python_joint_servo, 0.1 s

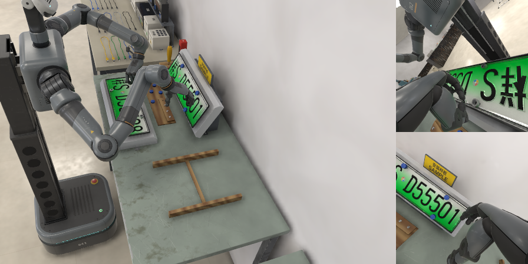R joints 26 56 -11 126 50 -90 44, 560 -250 266, 1 9 -100, 100 1 1, 80, tips 17 -2 124, 28 95 125, 6 95 125, -17 95 121. L joints 56 71 -63 110 125 -72 -97, 452 156 103, 7 -17 -98, 69 72 -7, 0, tips 17 -33 108, 24 -53 109, 6 -44 66, -13 -42 59. Torso joints 720. Base. Camera 128 -1348 1209, 33 65 -69, 92 -37 9
right.servo_j([0.446, 0.985, -0.185, 2.197, 0.875, -1.565, 0.769])
right.gripper.move(0.080)
right.move_thumb(0.017, -0.002, 0.124)
right.move_index(0.028, 0.095, 0.125)
right.move_middle(0.006, 0.095, 0.125)
right.move_ring(-0.017, 0.095, 0.121)
left.servo_j([0.980, 1.243, -1.107, 1.916, 2.176, -1.254, -1.695])
left.gripper.move(0.000)
left.move_thumb(0.017, -0.033, 0.108)
left.move_index(0.024, -0.053, 0.109)
left.move_middle(0.006, -0.044, 0.066)
left.move_ring(-0.013, -0.042, 0.059)
torso.move(0.720)
base.move(0.000, 0.000, 0.000)

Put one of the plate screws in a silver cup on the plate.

right.servo_j([0.446, 0.985, -0.185, 2.196, 0.874, -1.565, 0.769])
right.move_ring(-0.016, 0.095, 0.121)
left.servo_j([0.970, 1.255, -1.103, 1.922, 2.188, -1.280, -1.727])
left.move_thumb(0.018, -0.037, 0.106)
left.move_index(0.025, -0.050, 0.107)
left.move_middle(0.006, -0.044, 0.065)
